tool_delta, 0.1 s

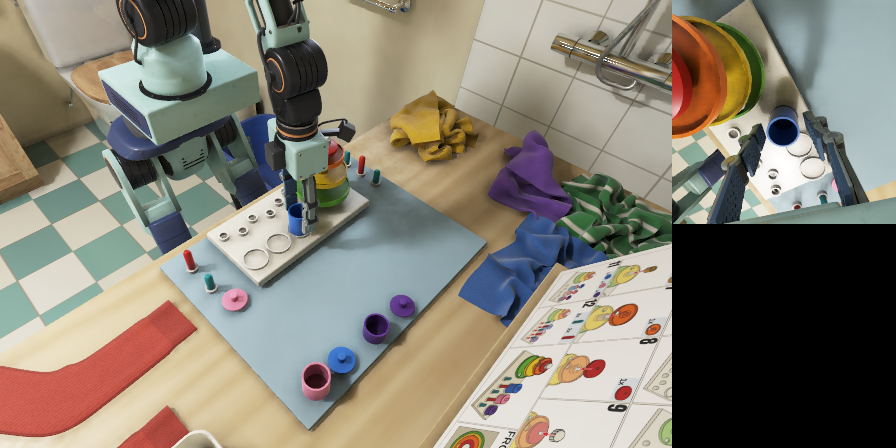R -43 554 538, 0 100 1, 53 1 -85, 57. Base. Camera 634, 3 74 68, 100 -4 0

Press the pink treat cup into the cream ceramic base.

R500499498500500500500 B500500500
